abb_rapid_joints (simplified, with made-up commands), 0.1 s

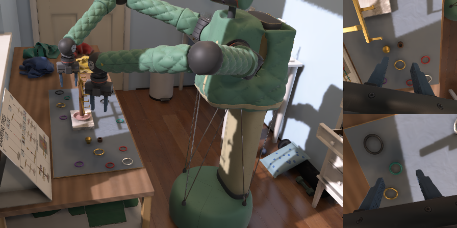R joints 109 37 -125 94 104 -66 -40, 841 -218 90, 1 0 -100, -100 0 -1, 62. L joints 119 45 -125 110 105 -71 123, 742 231 179, 0 0 -100, -92 38 0, 44. Torso joints 618. Base. Camera 933 1677 973, -30 -82 -49, -95 30 8
T_ROB_R: MoveAbsJ [109.3,37.3,-125.0,94.4,104.1,-65.9,-40.3], v10, fine, tool0;
T_ROB_R: g_MoveTo 61.7;
T_ROB_L: MoveAbsJ [119.2,45.1,-125.0,109.7,104.7,-70.8,123.4], v10, fine, tool0;
T_ROB_L: g_MoveTo 43.8;
Set_torso [617.8];
Set_base [0.0,0.0,0.0];

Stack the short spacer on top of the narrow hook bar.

T_ROB_L: MoveAbsJ [113.9,45.9,-123.9,109.9,99.9,-69.3,124.4], v400, fine, tool0;
Set_base [-0.1,0.0,0.0];
